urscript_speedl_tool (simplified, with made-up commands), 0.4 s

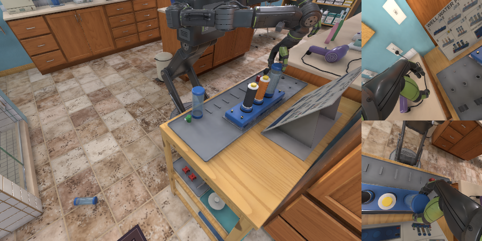R 442 398 741, 6 94 -34, -21 34 91, 54, tips 15 10 124, 24 79 125, 6 80 125, -10 42 56, -22 42 51. L 666 331 991, 2 100 -4, -61 4 79, 41, tips 15 -19 124, 23 -74 126, 6 -75 126, -10 -40 66, -22 -39 60. Base. Camera 1379, -2 70 71, 100 3 0

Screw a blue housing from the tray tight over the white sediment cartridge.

right: speedl(in_tool([-0.009, 0.000, 0.005, 0.00, 0.71, 1.98]), a=5)
right: rq_move(152)
right: set_thumb([0.005, 0.000, 0.000])
right: set_index([0.000, 0.000, 0.000])
right: set_middle([0.000, 0.000, 0.000])
right: set_ring([0.000, 0.000, 0.000])
right: set_little([0.000, 0.000, 0.000])
left: speedl(in_tool([0.001, 0.000, 0.000, 0.00, 0.00, 0.00]), a=5)
left: rq_move(147)
left: set_thumb([0.000, 0.000, 0.000])
left: set_index([0.000, 0.000, 0.000])
left: set_middle([0.000, 0.000, 0.000])
left: set_ring([0.000, 0.000, 0.000])
left: set_little([0.000, 0.000, 0.000])
set_base([0.000, 0.000, 0.000])
